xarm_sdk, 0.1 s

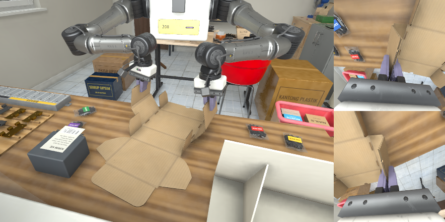R 455 -104 133, -4 -11 -99, -33 -93 12, 3. L 551 165 132, 5 12 -99, -33 -93 -13, 7. Base. Camera 1151 102 480, -83 -12 -54, -15 99 1
right.set_servo_cartesian([454.8, -103.9, 132.9, 173.0, 0.2, -19.7])
right.set_gripper_position(23)
left.set_servo_cartesian([550.8, 164.8, 132.0, -172.6, -0.2, -19.7])
left.set_gripper_position(62)
base.move(0.0, 0.0, 0.0)

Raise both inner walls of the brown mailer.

right.set_servo_cartesian([455.7, -108.1, 131.1, 174.2, 0.3, -19.7])
right.set_gripper_position(388)
left.set_servo_cartesian([552.4, 167.0, 129.7, -173.8, -0.3, -19.5])
left.set_gripper_position(386)
base.move(-0.1, 0.0, 0.0)
